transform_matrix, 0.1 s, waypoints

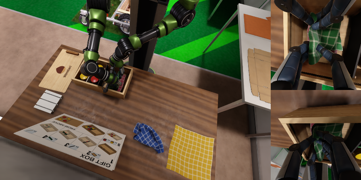R 452 -18 85, -24 16 -96, 6 -98 -18, 0, tips 0 -6 146, 12 8 147, -12 6 148. L 386 -34 77, 30 19 -93, 6 -98 -18, 0, tips 0 8 146, 12 -6 148, -12 -4 148. Base. Camera 773 175 813, -41 -8 -91, -34 94 7
right matrix: 0.970 0.057 -0.238 0.452 0.098 -0.981 0.164 -0.018 -0.224 -0.183 -0.957 0.085; gripper: 0.000; thumb: 0.000 -0.006 0.146; index: 0.012 0.008 0.147; middle: -0.012 0.006 0.148
left matrix: 0.952 0.059 0.300 0.386 0.001 -0.982 0.190 -0.034 0.305 -0.181 -0.935 0.077; gripper: 0.000; thumb: 0.000 0.008 0.146; index: 0.012 -0.006 0.148; middle: -0.012 -0.004 0.148
base: 0.000 0.000 0.000

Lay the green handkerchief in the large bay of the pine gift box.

right matrix: 0.969 0.058 -0.239 0.451 0.104 -0.977 0.187 -0.011 -0.222 -0.206 -0.953 0.076; thumb: 0.000 0.011 0.137; index: 0.012 -0.005 0.141; middle: -0.012 -0.009 0.141
left matrix: 0.952 0.059 0.300 0.385 -0.001 -0.980 0.197 -0.028 0.305 -0.188 -0.933 0.071; thumb: 0.000 -0.015 0.134; index: 0.012 0.011 0.139; middle: -0.012 0.014 0.138
